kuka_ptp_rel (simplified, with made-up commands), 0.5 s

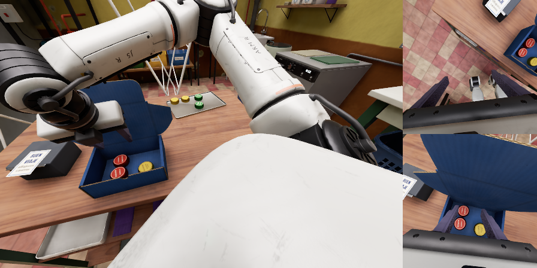R joints 121 30 -109 113 -93 89 -66, 483 -164 925, 41 -27 -87, -56 -83 -1, 66. L joints 115 35 -88 94 -68 104 -118, 441 155 1000, 0 0 -100, 0 -100 0, 128. Torso joints 240. Base. Head -57 43. Camera 115 -69 1214, 40 -62 -68, -84 -54 0

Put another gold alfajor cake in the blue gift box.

R: PTP_REL {A1 12.78, A2 13.39, A3 2.31, A4 11.58, A5 8.15, A6 9.99, A7 2.20}
L: PTP_REL {A1 -0.14, A2 0.15, A3 -0.05, A4 0.17, A5 -0.10, A6 -0.14, A7 -0.03}
SET_torso({t1 1.2})
